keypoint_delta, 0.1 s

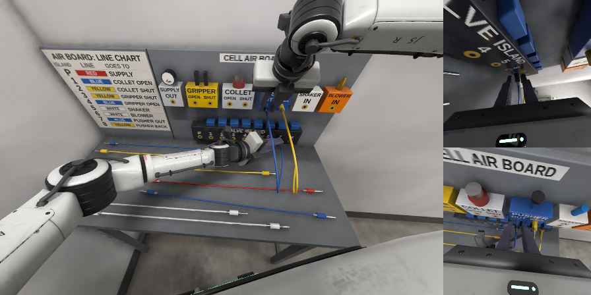R 139 256 409, 4 85 53, 100 0 -7, 24. L 211 417 406, 84 29 46, 34 -94 -2, 24. Base. Head -13 47. Camera 485, 0 73 68, 100 0 0

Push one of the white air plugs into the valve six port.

R500487491502500501502500499 L474496506507502484507502484 B500500500
